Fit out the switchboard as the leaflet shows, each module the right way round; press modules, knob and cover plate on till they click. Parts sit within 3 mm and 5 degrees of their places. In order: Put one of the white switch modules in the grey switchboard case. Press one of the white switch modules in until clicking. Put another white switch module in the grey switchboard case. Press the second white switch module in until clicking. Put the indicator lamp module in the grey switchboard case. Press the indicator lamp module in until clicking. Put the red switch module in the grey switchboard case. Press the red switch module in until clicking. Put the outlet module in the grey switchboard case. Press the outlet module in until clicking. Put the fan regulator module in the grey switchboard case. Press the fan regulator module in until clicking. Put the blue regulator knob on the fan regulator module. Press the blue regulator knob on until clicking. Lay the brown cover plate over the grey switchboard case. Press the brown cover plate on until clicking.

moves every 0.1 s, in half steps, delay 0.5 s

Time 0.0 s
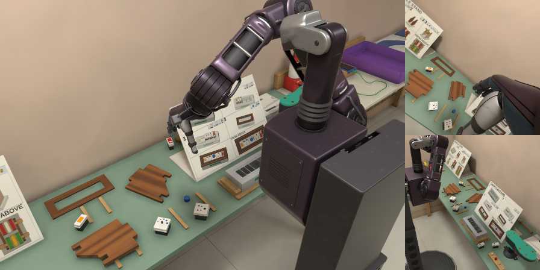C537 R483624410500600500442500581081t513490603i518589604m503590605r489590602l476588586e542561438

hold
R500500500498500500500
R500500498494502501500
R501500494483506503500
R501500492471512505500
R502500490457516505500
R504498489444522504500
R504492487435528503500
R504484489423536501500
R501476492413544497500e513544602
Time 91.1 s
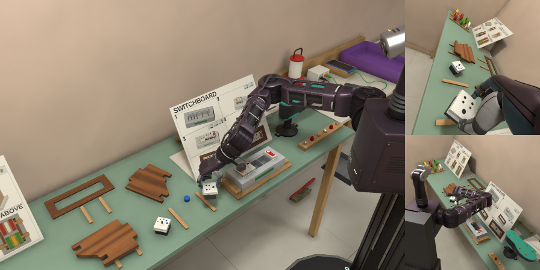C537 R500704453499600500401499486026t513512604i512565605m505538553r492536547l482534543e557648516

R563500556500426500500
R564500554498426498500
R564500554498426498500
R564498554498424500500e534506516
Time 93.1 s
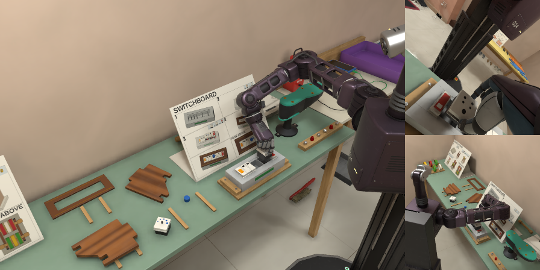C537 R551706500500600499560499420026t513512604i512565605m505538553r492536547l482534543e591642543

R500522498e490498496
R502520498e494498499
R500512498
hold
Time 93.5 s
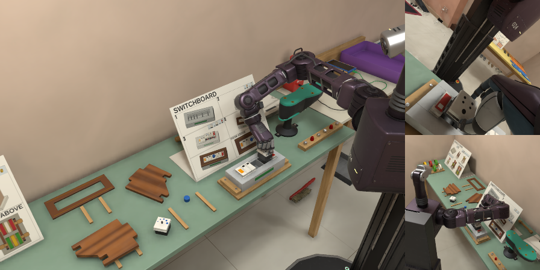C537 R551708500505600500562497422026t513512604i512565605m505538553r492536547l482534543e589642542

hold
Rt500513498l500501499
R502500498
R502508498500502502500
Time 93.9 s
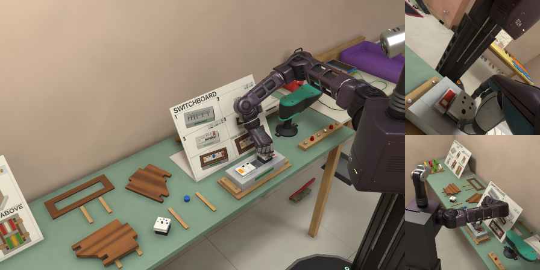C537 R551712500505600500563497422026t513512604i512565605m505538553r492536547l482534543e586642541

R502516498t499510499i501490499
R502516498t500503500i501497500
R500510498t500499500i500501500
Rt501497500i500503500
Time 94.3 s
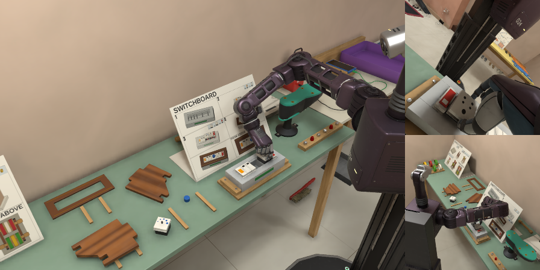C537 R551713500505600500563497422026t513512604i512565605m505538553r492536547l482535543e585642541

R502498498t501495500i500505500
R502486498t500494500i500507500m500499504r500500503l500499501
R503474496499500504500t500497500i500504500m500499506r500499503l500498504
R512474488m500499506r500499506l500499503
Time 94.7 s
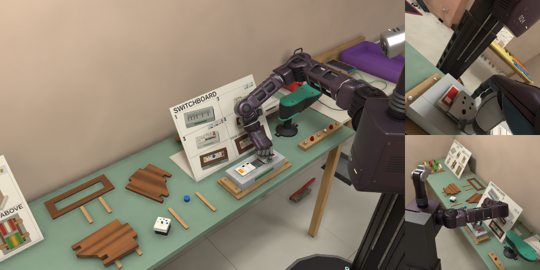C537 R551715500504600500562497422027t512512604i512565605m505538553r492536547l482535542e586643541

R524482478501500504500m500500505l501499505
R529496475501500504500
R527506474499500504500m500500502r500500502l501500503
R519516483
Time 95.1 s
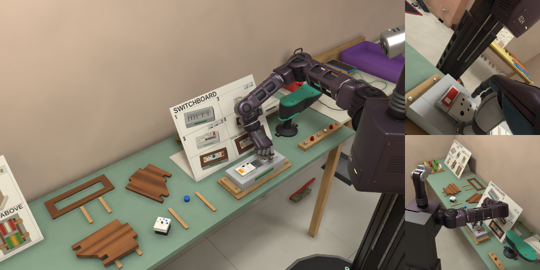C537 R551714500504600500562497422036t513506605i512572606m505537555r492535548l481534543e586643541

R510520492m500500501r500500501l500500501
R503522496500500500500r500499501l500500501e496502499
R500520498e492502497
R500518498t499501500
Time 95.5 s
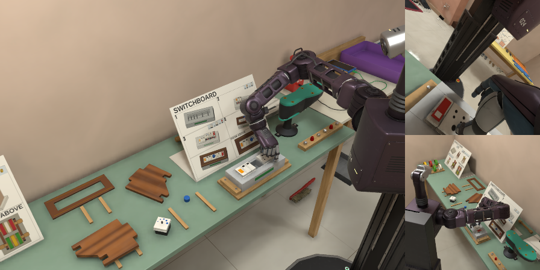C537 R556712496500600500562500422036t513506604i512572605m505537561r492534553l482533548e590642543

hold
hold
Rt498503501
R500512502t498501501i500501500
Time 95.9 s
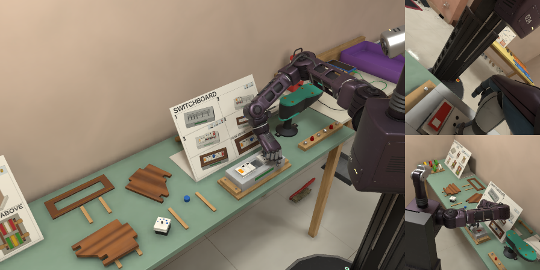C537 R557715494500600500562500421036t514506604i512572605m505536562r492534555l482533550e590643543

R500504502496500497500
R496492499496502497500
R487470496496506497500
R471452489498514498500
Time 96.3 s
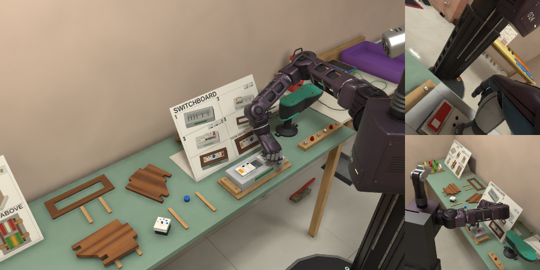C537 R558715494499600501562502421037t514505604i512572605m505536562r492534555l482533550e590642543

R447456480500526500500t500499500
R422470472500538500500e459486481
R404486467498546500500t501499500e448492475
R402494469500548500500e448498473
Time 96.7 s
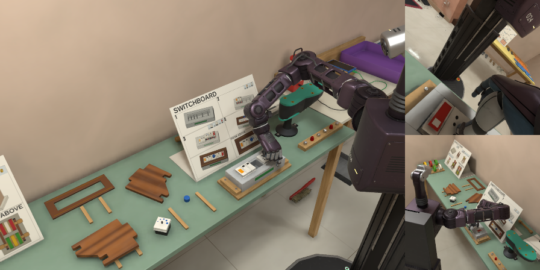C537 R557714494499600501561501421036t512506605i512573605m505536562r492534555l482533550e591642543

R423500474500538502500e463502479
R451500481500526502500e476502486
R477500490500514502500e491502494
Re496498497
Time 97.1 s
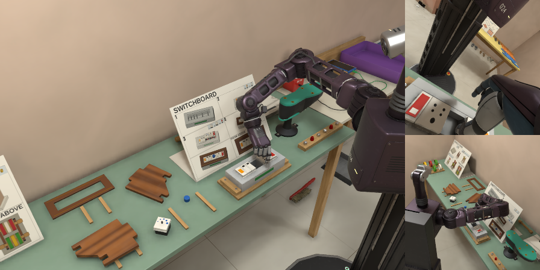C537 R545706490500600500543500410037t512505605i512573605m505536562r492534555l482533550e586640541

hold
hold
R500498498 B501500501
B507501510
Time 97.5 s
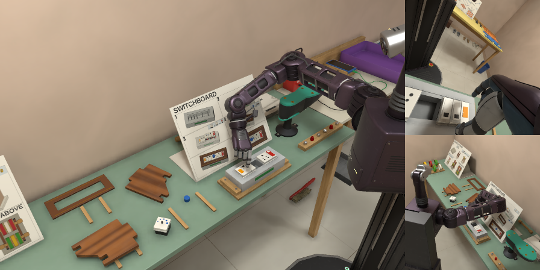C537 R530706485500600500521500402037t513505605i512573605m505536562r492534555l482533550e578639536

B518504527
B530507545
R490504496 B538510557
B541511562
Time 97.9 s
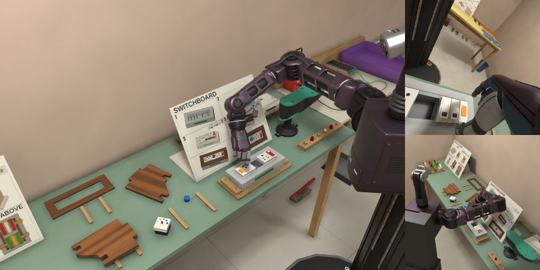C537 R530706485500600500520500402037t513505605i512573605m505536562r492534555l482533550e577639536

B539510558
B531507546
B520504531
hold
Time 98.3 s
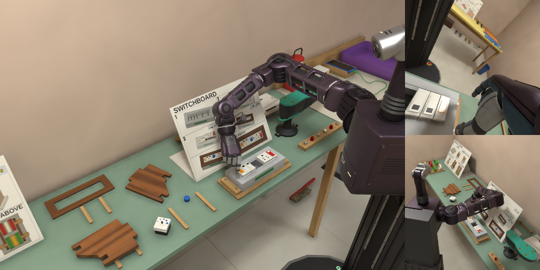C537 R517706475499600500528500404037t513505605i512573605m505536562r492534555l482533550e563639531

hold
hold
hold
hold
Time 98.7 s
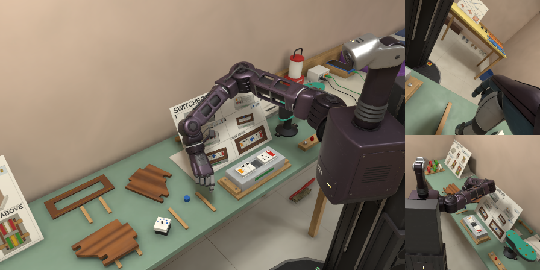C537 R495706453500600500543500410037t513505605i512573605m505536562r492534555l482533550e531639516

hold
hold
hold
hold
